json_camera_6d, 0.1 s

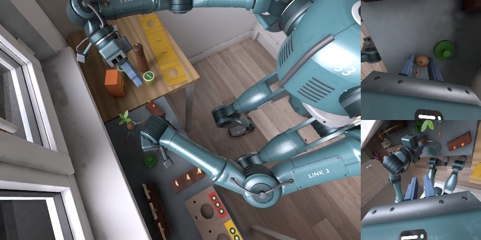R -121 -114 551, 53 71 47, -19 -43 88, 17. L -65 105 710, 2 39 92, -99 16 -4, 35. Base. Camera 717, -2 -38 -92
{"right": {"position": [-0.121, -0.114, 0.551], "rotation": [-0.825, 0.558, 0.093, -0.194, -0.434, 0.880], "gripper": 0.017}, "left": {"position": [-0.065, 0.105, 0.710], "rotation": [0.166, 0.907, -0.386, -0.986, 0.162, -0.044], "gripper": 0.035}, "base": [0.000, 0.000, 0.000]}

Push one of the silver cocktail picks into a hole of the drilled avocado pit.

{"right": {"position": [-0.121, -0.114, 0.551], "rotation": [-0.825, 0.558, 0.093, -0.194, -0.434, 0.880], "gripper": 0.017}, "left": {"position": [-0.067, 0.103, 0.687], "rotation": [0.171, 0.913, -0.371, -0.985, 0.163, -0.053], "gripper": 0.000}, "base": [0.000, 0.000, 0.000]}
